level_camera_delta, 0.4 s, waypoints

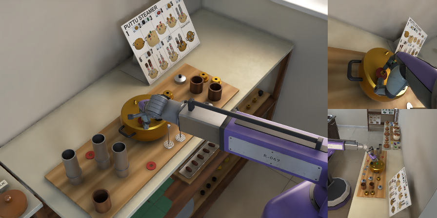R -88 1050 976, -10 99 4, -23 -6 97, 10, tips 17 26 104, 18 69 105, 7 33 70, -8 28 64, -17 31 56. Base. Camera 1148, -1 71 70, 100 1 0

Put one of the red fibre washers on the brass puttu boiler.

R501501499500500500490t500502500i500497499m500500500r499500499l500500501 B500500500
